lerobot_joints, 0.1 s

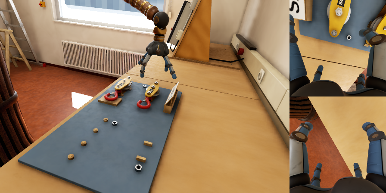R joints 1 98 86 119 82 90 139, 353 -669 1253, 1 -1 -100, 17 -99 1, 195, tips 0 -110 179, 109 0 179, 0 109 179, -109 0 179. L joints 55 96 -111 93 -85 68 -94, 711 390 1064, 0 0 -100, -64 -77 0, 178, tips 0 98 179, 145 0 157, 0 -100 179, -142 0 161. Torso joints 492. Base. Camera 771 -603 1416, -9 88 -47, 99 15 8
{"right_j1.pos": 1.4, "right_j2.pos": 97.8, "right_j3.pos": 86.1, "right_j4.pos": 119.4, "right_j5.pos": 82.1, "right_j6.pos": 89.6, "right_j7.pos": 139.0, "right_grip.pos": 100, "right_thumb_x.pos": 0.0, "right_thumb_y.pos": -109.6, "right_thumb_z.pos": 178.9, "right_index_x.pos": 109.4, "right_index_y.pos": 0.0, "right_index_z.pos": 179.0, "right_middle_x.pos": 0.0, "right_middle_y.pos": 109.4, "right_middle_z.pos": 179.0, "right_ring_x.pos": -109.4, "right_ring_y.pos": 0.0, "right_ring_z.pos": 179.0, "left_j1.pos": 54.6, "left_j2.pos": 95.6, "left_j3.pos": -111.5, "left_j4.pos": 92.5, "left_j5.pos": -85.0, "left_j6.pos": 68.4, "left_j7.pos": -93.5, "left_grip.pos": 91, "left_thumb_x.pos": 0.0, "left_thumb_y.pos": 97.7, "left_thumb_z.pos": 179.2, "left_index_x.pos": 145.5, "left_index_y.pos": -0.1, "left_index_z.pos": 157.4, "left_middle_x.pos": 0.0, "left_middle_y.pos": -99.9, "left_middle_z.pos": 179.3, "left_ring_x.pos": -141.6, "left_ring_y.pos": -0.2, "left_ring_z.pos": 161.5, "t1.pos": 492.4, "forward.pos": 0.0, "left.pos": 0.0, "turn_left.pos": 0.0}

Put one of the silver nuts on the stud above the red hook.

{"right_j1.pos": 1.4, "right_j2.pos": 97.8, "right_j3.pos": 86.1, "right_j4.pos": 119.4, "right_j5.pos": 82.1, "right_j6.pos": 89.6, "right_j7.pos": 139.0, "right_grip.pos": 100, "right_thumb_x.pos": 0.0, "right_thumb_y.pos": -109.6, "right_thumb_z.pos": 178.9, "right_index_x.pos": 109.4, "right_index_y.pos": 0.0, "right_index_z.pos": 179.0, "right_middle_x.pos": 0.0, "right_middle_y.pos": 109.4, "right_middle_z.pos": 179.0, "right_ring_x.pos": -109.4, "right_ring_y.pos": 0.0, "right_ring_z.pos": 179.0, "left_j1.pos": 54.9, "left_j2.pos": 95.5, "left_j3.pos": -112.5, "left_j4.pos": 95.7, "left_j5.pos": -86.3, "left_j6.pos": 67.2, "left_j7.pos": -84.6, "left_grip.pos": 84, "left_thumb_x.pos": 0.0, "left_thumb_y.pos": 92.2, "left_thumb_z.pos": 179.2, "left_index_x.pos": 145.7, "left_index_y.pos": -0.1, "left_index_z.pos": 157.2, "left_middle_x.pos": 0.0, "left_middle_y.pos": -89.0, "left_middle_z.pos": 179.4, "left_ring_x.pos": -145.9, "left_ring_y.pos": -0.3, "left_ring_z.pos": 157.4, "t1.pos": 492.2, "forward.pos": -0.1, "left.pos": 0.0, "turn_left.pos": 0.0}
